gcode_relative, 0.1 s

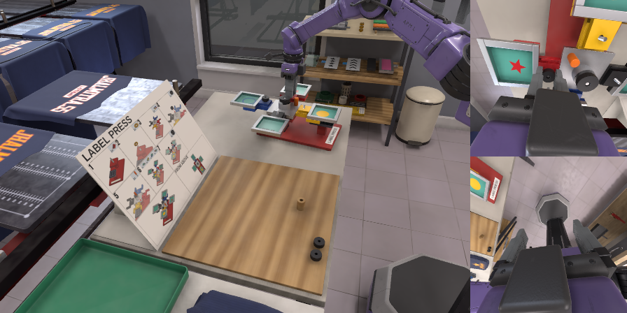R 358 11 390, 0 0 -100, 0 -100 0, 94. L 626 369 117, 0 0 -100, -65 76 0, 24. Base. Camera -416 963 693, 76 -27 -59, -35 -93 -4

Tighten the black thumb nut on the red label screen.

T2 G91 G1 X0.0 Y0.0 Z0.0 A0.0 B0.0 C0.0 S0.5
